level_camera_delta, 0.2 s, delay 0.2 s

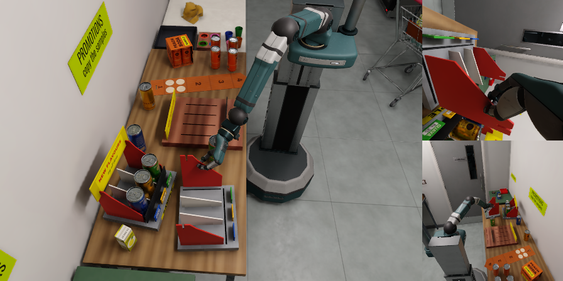R -45 998 674, -81 57 -12, 12 -5 -99, 1, tips 15 38 124, 24 55 125, 6 54 125. Base. Camera 2110, 0 78 62, 100 1 0

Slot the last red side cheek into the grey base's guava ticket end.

R498508506497501503499t500507498i499497499m499497499 B500500500
